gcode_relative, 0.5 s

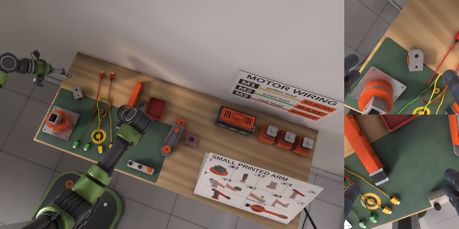R 576 -199 161, 2 2 -100, -23 -97 -2, 113, tips 0 -66 146, 12 64 147, -12 64 147. L 591 208 163, 10 -3 -99, 64 -76 8, 113, tips 0 66 146, 12 -64 147, -12 -64 147. Base. Camera 396 -486 1285, 25 13 -96, 46 -89 -1

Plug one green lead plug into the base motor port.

T1 G91 G1 X-80.9 Y87.0 Z-10.2 A-0.5 B1.8 C6.8 S71.7
T1 M100 (thumb) 0.0 18.9 -0.3
T1 M100 (index) 0.0 -19.2 -0.4
T1 M100 (middle) 0.0 -19.2 -0.4
T2 G91 G1 X-19.4 Y-47.3 Z-1.2 A-4.7 B-11.3 C-0.5 S74.7
T2 M100 (thumb) 0.0 -17.3 0.3
T2 M100 (index) 0.0 17.5 0.3
T2 M100 (middle) 0.0 17.5 0.3
